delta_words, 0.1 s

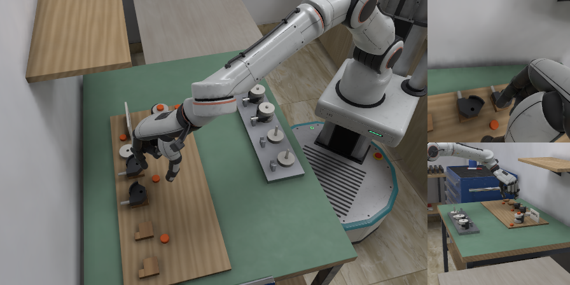R -151 724 521, -8 98 -16, -88 1 48, 35, tips 21 27 177, 22 106 178, 9 62 105, -14 57 94, -30 55 85. Base. Camera 827, -1 77 64, 100 1 0

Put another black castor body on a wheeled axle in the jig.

R left 37 down 9 near 20 tipnear 1 cw 2 tipleft 1 close 1t500500500i500500500m500500500r500500499l500500500
